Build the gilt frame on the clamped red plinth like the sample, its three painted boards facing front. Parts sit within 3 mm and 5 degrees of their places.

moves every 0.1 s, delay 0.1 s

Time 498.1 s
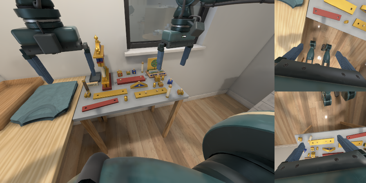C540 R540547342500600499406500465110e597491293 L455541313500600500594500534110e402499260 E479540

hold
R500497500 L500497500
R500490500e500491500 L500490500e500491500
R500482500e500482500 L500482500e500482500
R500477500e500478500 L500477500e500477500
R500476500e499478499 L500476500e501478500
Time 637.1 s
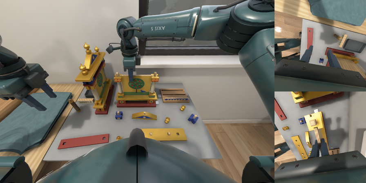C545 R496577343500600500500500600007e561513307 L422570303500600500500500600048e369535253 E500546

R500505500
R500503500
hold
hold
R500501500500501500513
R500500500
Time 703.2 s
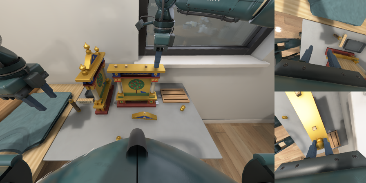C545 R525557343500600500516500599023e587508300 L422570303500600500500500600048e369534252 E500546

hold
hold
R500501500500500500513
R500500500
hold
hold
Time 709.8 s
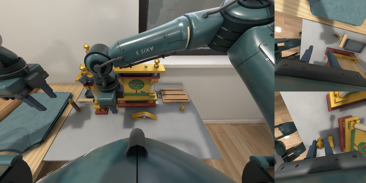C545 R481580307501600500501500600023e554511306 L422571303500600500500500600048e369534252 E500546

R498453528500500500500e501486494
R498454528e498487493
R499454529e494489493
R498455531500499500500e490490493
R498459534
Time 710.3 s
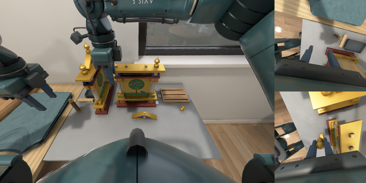C545 R480555323500600500500500600023e552504303 L422570303500600500500500600048e369534252 E500546

R499469536
R499480538
R500496535
R500510529
R500516517
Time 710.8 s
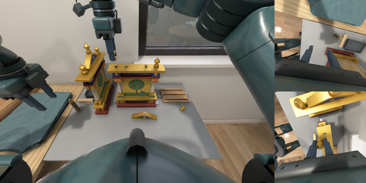C545 R480547341501600499500501600023e542507302 L422571303500600500500500600048e369534252 E500546

R500515507
R500510501
hold
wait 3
R500501501
R499503502
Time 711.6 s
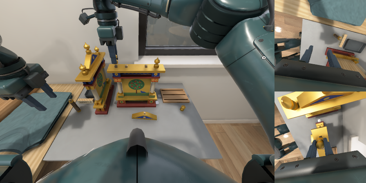C545 R480552343501600500500500600023e542509303 L422571303500600500500500600048e369534252 E500546

R499505502
R499505501
R500506500
R500506500
R500506500
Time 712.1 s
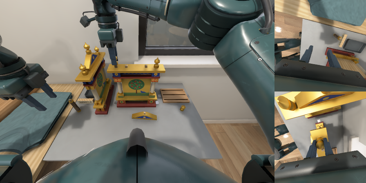C545 R479554344501600500500500600023e542510304 L422571303500600500500500600048e369534252 E500546

R500505500
R500500500
hold
hold
hold
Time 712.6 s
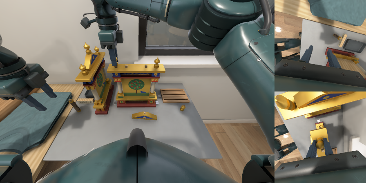C545 R479555344501600500500500600023e542510304 L422571303500600500500500600048e369534252 E500546

hold
hold
R500501500500503500500
R500502500500510500500
R500503500500515500500
R500504500500516500500
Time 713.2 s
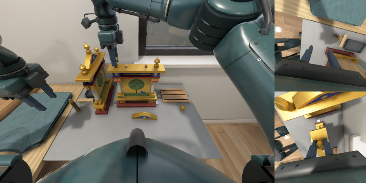C545 R479555344501600500510500600023e542510304 L422570303500600500500500600048e369534252 E500546

R500502501500516500500
R500501501500516500500
R500502500500516500500
R500504500500517500500
R500500501500494500500
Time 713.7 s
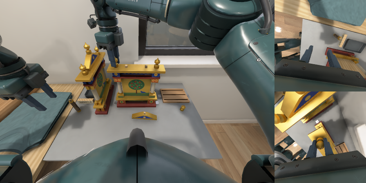C545 R479556344501600500538500592023e542510304 L422570303500600500500500600048e369534252 E500546

hold
R500500500
hold
hold
hold
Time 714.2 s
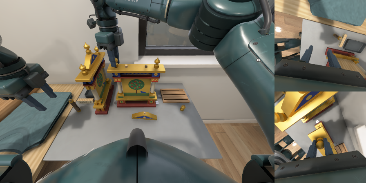C545 R479556344501600500531500595023e542510304 L422570303500600500500500600048e369534252 E500546

R500501500500494500500
R500503500500487500500
R500504500500489500500
R500503500
R500503500
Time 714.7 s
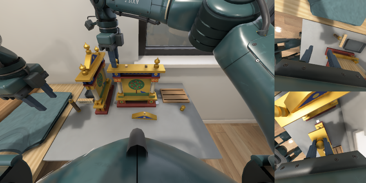C545 R479557344501600500518500598023e542511304 L422570303500600500500500600048e369534252 E500546

hold
hold
R500500500500500500513
hold
R500499500
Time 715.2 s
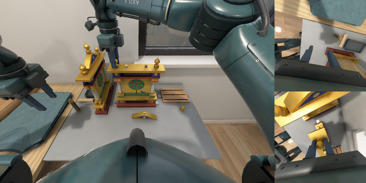C545 R479557344501600500518500598035e542511304 L422571303500600500500500600048e369534252 E500546

hold
hold
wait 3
R500490500
R500480499
R501473499
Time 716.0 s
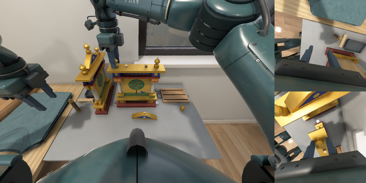C545 R479554344501600500518500598036e542509303 L422571303500600500500500600048e369534252 E500546

R503471497500499500506
R513477490
R524488481
R534496475500499500500
R539501470
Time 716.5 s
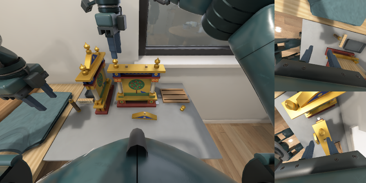C545 R487543338501600500517499599042e554502302 L422571303500600500500500600048e369534252 E500546

R540506469499499500500
R539513469499499500500e551497494
R536523472499498500500
R532532476
R524541482499499500500
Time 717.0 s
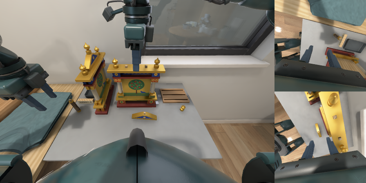C545 R507551322500600500514500599042e580503299 L422571303500600500500500600048e369534252 E500546

R517547487499499500500
R509549493
R505552497500499499500
R502552499500498500500e500520508
R500552499500498500500
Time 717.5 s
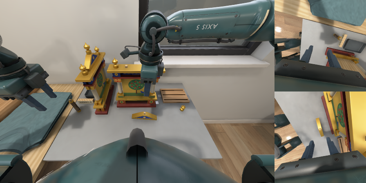C545 R514577317501600500512500599042e587514303 L422571303500600500500500600048e369535252 E500546

R500550500
R500549500500499500500
R500543501
R500535501500499500500
R500526500
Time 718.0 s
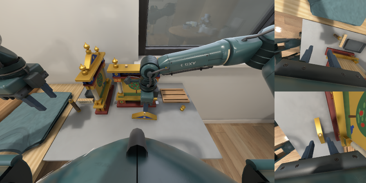C545 R514602316501600499510501600042e585526307 L422570303500600500500500600048e369534252 E500546

R500517500
R500508500
R500503500
hold
hold
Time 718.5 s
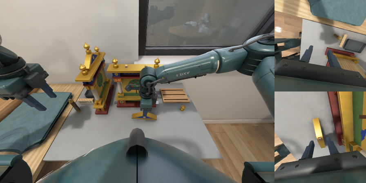C545 R514609316501600499509501600042e584529308 L422570303500600500500500600048e369534252 E500546

hold
R500510500
R500522499500499501500e498508502
R500528499
R500527499
R500522499
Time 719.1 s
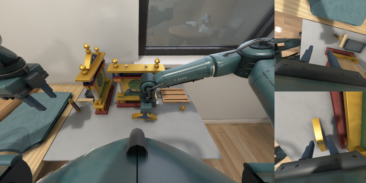C545 R514618316500600499508501600042e582534309 L422570303500600500500500600048e369534252 E500546

R500515500
R500508500
hold
hold
R500499500501500500472
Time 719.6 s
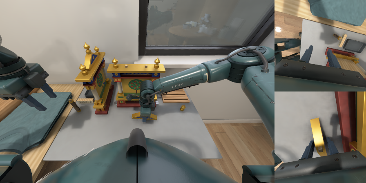C545 R513623316500600499508501600042e582537309 L422570303500600500500500600048e369534252 E500546

hold
hold
hold
hold
hold
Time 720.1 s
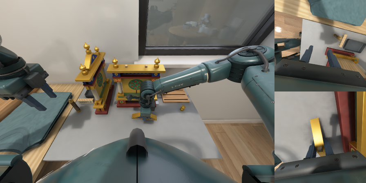C545 R513623316500600500508500600023e582536309 L422570303500600500500500600048e369534252 E500546

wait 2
R500491500
R500480500500499500500
R500468500
R500459500499499500500
R500452500
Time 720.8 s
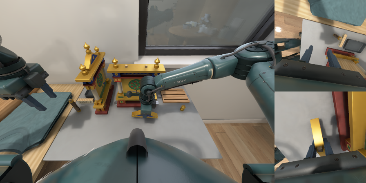C545 R514613316500600500507500600023e584530308 L422570303500600500500500600048e369534252 E500546

R500448500500499500500
R500447500500498500500e505471491
R499448500500498500500
R497448503
R496448506500499500500
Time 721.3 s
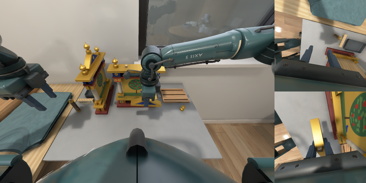C545 R513585316499600500505500600023e587516303 L422570303500600500500500600048e369534252 E500546

R493450510500498500500
R490451514
R487454519500499500500
R485459522500499500500e477483499
R485467522500499500500
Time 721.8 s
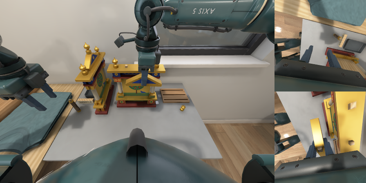C545 R508559324499600500502500600023e579506301 L422570303500600500500500600048e369534252 E500546

R486475520501499500500
R489483516501499500500
R492489511
R496494506
hold
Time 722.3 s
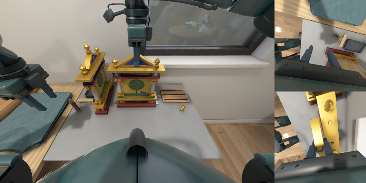C545 R502548333500600500501500600023e571504302 L422571303500600500500500600048e369534252 E500546

hold
hold
hold
R500501510
R500502520
R500505523
